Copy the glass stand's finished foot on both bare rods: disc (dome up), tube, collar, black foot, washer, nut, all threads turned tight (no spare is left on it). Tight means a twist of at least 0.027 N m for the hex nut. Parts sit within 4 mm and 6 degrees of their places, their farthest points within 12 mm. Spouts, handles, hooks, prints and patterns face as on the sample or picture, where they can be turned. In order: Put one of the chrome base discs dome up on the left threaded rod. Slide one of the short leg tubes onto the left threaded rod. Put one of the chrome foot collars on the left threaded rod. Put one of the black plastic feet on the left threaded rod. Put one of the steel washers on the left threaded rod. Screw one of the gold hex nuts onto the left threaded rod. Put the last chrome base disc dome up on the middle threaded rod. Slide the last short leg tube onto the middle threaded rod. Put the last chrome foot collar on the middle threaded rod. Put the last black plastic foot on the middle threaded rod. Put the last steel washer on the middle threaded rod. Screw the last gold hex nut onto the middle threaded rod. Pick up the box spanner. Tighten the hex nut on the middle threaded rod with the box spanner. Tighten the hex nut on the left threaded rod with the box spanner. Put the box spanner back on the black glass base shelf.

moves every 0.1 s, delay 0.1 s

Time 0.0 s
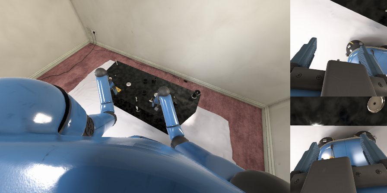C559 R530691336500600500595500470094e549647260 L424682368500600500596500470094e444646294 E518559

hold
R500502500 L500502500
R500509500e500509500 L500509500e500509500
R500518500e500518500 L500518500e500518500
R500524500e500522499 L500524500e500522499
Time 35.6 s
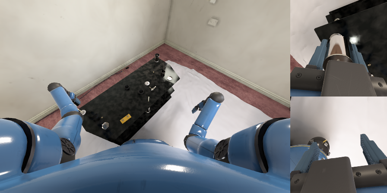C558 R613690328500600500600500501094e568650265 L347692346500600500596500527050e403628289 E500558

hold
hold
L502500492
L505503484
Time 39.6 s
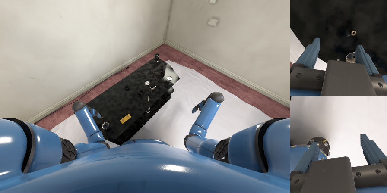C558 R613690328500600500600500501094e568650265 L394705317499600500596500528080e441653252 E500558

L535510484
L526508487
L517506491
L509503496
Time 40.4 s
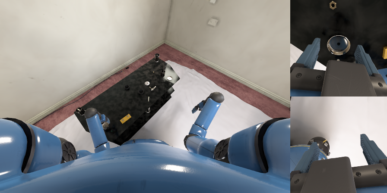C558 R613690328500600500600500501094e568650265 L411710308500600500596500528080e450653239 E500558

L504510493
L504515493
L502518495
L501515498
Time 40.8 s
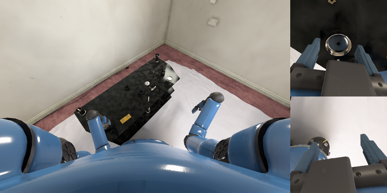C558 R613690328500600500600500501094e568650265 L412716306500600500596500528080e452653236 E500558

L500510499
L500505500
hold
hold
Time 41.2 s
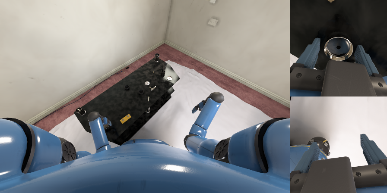C558 R613690328500600500600500501094e568650265 L413719306500600500596500528080e452653236 E500558

L500499500500500500469
hold
hold
L500500500
hold
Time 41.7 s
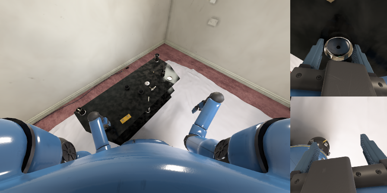C558 R613690328500600500600500501094e568650265 L413719306500600500596500528059e452653236 E500558

hold
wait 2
L500492500
L498483501
L492473505
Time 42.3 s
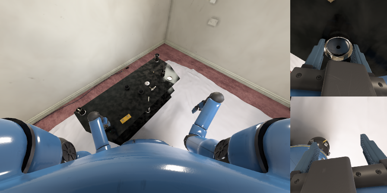C558 R613690328500600500600500501094e568650265 L413718306500600500596500528059e452653236 E500558

L485466510
L474468517
L464475522
L458484526
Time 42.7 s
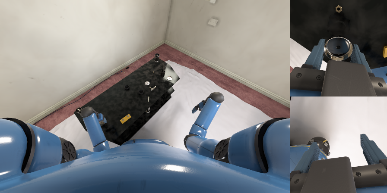C558 R613690328500600500600500501094e568650265 L405705310500600501596500528059e448653243 E500558

L456490527
L456493528
L456493528
L456493528
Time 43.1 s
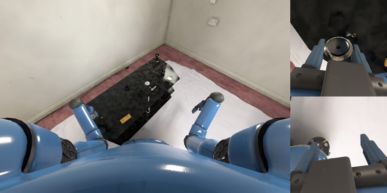C558 R613690328500600500600500501094e568650265 L386699322501600500596499528059e435651260 E500558

L456493528
L456493528
L457493527
L458493526
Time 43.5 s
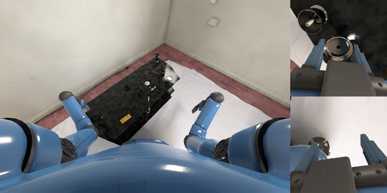C558 R613690328500600500600500501094e568650265 L366697334501600500596499528059e419643275 E500558

L462494524
L471495518
L481496512
L491498506
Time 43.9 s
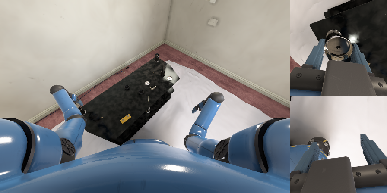C558 R613690328500600500600500501094e568650265 L350694344500600500596500528059e405631287 E500558

L497499502
hold
hold
L503501493
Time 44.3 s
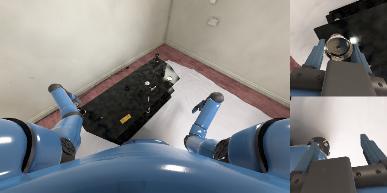C558 R613690328500600500600500501094e568650265 L347694346500600500596500528059e403628289 E500558

L505501487
L505502482
L505503480
L504506485
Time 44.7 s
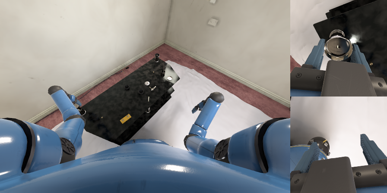C558 R613690328500600500600500501094e568650265 L349694341500600501596500528059e406633285 E500558

L502507493
L501505498499501500500
hold
L500499500500500500500
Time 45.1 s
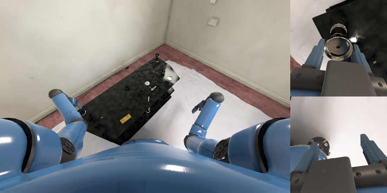C558 R613690328500600500600500501094e568650265 L350697337500600500596500528059e408635282 E500558

L500499500
hold
L500502500
L500503500
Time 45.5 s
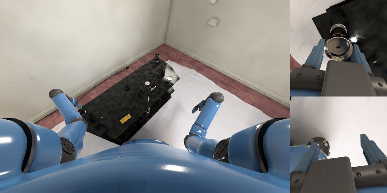C558 R613690328500600500600500501094e568650265 L350697337500600500596500528059e408635282 E500558

L500503500
L500502500
L500501500
hold
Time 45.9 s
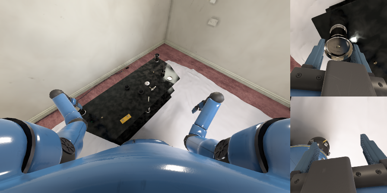C558 R613690328500600500600500501094e568650265 L350698337500600500596500528059e408635282 E500558

L500500500
hold
L500500500
L500504500
L500507500
L500507500
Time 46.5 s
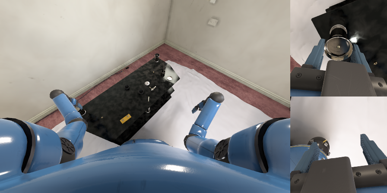C558 R613690328500600500600500501094e568650265 L350699337500600500596500528059e408635282 E500558

L500505500500500500516
hold
L500500500
hold
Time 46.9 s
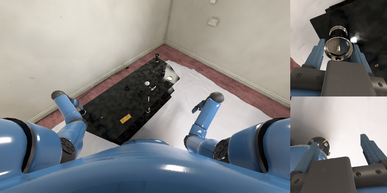C558 R613690328500600500600500501094e568650265 L350702337500600500596500528059e407635282 E500558

hold
hold
hold
hold
L501493500
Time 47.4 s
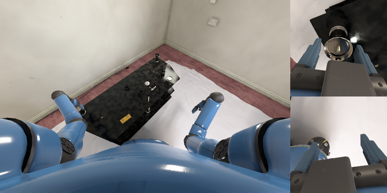C558 R613690328500600500600500501094e568650265 L350702337500600500596500528075e407635282 E500558

L504485502
L513481509
L523481517
L532486523
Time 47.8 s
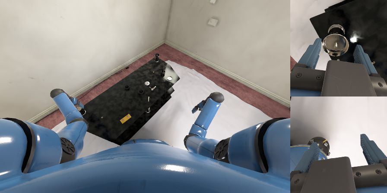C558 R613690328500600500600500501094e568650265 L353696339500600500596500528075e409636282 E500558

L538493527500500500503
L540499529
L540502529500501500500
L538502527
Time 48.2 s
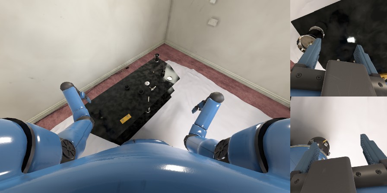C558 R613690328500600500600500501094e568650265 L369693351500600500596500528078e416637286 E500558

L534501524
L526501518
L518501512
L509500507
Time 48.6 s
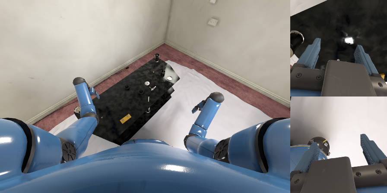C558 R613690328500600500600500501094e568650265 L383693361499600500596501527078e422636291 E500558

hold
hold
hold
hold
